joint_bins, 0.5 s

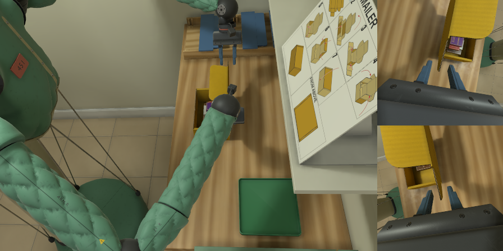R joints 49 39 -62 106 70 -72 -25, 738 -59 179, 8 45 -89, 99 -15 1, 36. L joints 58 51 -70 95 94 -72 -63, 785 243 181, -7 -46 -89, -99 16 0, 40. Torso joints 858. Base. Camera 649 -812 1161, -4 61 -79, 99 -9 -12

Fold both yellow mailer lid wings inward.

128 128 128 128 128 128 128 0 128 127 128 127 128 128 128 0 128 128 128 128
